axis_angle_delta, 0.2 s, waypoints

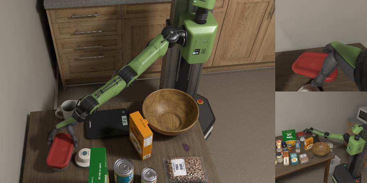R 579 -768 68, 63 -19 -75, -28 -96 0, 96, tips 15 -17 120, 21 112 121, 4 112 123, -12 112 119. Camera 1406 -569 1255, -68 12 -72, 15 99 2

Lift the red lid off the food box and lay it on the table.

position: 0.0 0.0 0.0; gripper: 9.3; thumb: 0.0 1.1 0.4; index: 0.0 -1.4 0.4; middle: 0.0 -1.3 0.2; ring: 0.0 -1.2 0.3
